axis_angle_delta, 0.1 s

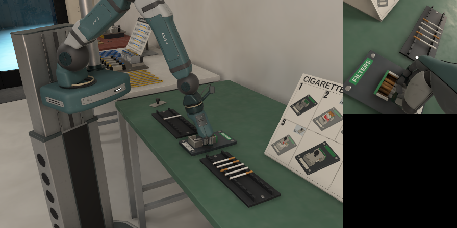R 473 226 23, -32 44 -84, 75 -43 -50, 0, tips 17 36 105, 19 53 108, 6 44 68. Base. Camera 1107 -672 590, -61 69 -38, 76 64 -6

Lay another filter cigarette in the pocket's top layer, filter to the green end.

position: 0.0 0.0 0.0; rotation: -0.91 -0.27 -0.32 0.1; gripper: 0.4; thumb: 0.0 -0.4 0.0; index: 0.0 0.4 0.0; middle: 0.0 0.0 0.0
